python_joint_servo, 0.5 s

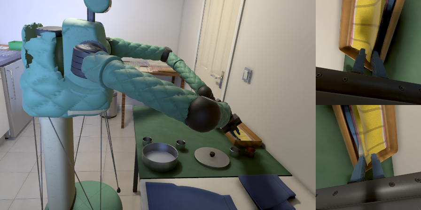R joints 81 45 -102 103 -139 51 -14, 886 -172 64, 63 14 -76, 77 0 64, 15. L joints 85 33 -106 100 -140 55 -4, 886 46 65, 63 -14 -76, -77 0 -64, 16. Torso joints 692. Base. Camera 226 -1238 646, 16 92 -36, 99 -14 9
right.servo_j([1.421, 0.782, -1.776, 1.799, -2.430, 0.890, -0.242])
right.gripper.move(0.015)
left.servo_j([1.476, 0.575, -1.846, 1.751, -2.448, 0.966, -0.078])
left.gripper.move(0.016)
torso.move(0.692)
base.move(0.000, 0.000, 0.000)

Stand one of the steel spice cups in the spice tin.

right.servo_j([1.507, 0.791, -1.785, 1.822, -2.174, 0.958, -0.353])
right.gripper.move(0.037)
left.servo_j([1.549, 0.583, -1.836, 1.771, -2.187, 1.012, -0.190])
left.gripper.move(0.038)
